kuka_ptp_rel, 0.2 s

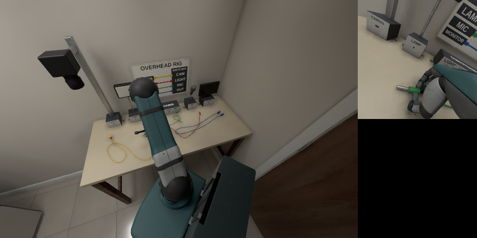R joints 33 41 125 -24 19, 493 -252 858, 16 14 -98, 66 -75 0, 6, tips 18 31 106, 18 60 108, 6 44 74. Torso joints 677. Base. Head -59 47. Camera -19 104 1629, 36 -59 -73, -86 -52 0

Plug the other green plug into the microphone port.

PTP_REL {A1 0.30, A2 0.62, A3 1.30, A4 -3.72, A5 6.91}
GRIP(1.8)
SET_thumb({thumb_x -0.8, thumb_y 1.5, thumb_z 0.0})
SET_index({index_x -1.4, index_y 2.5, index_z 0.1})
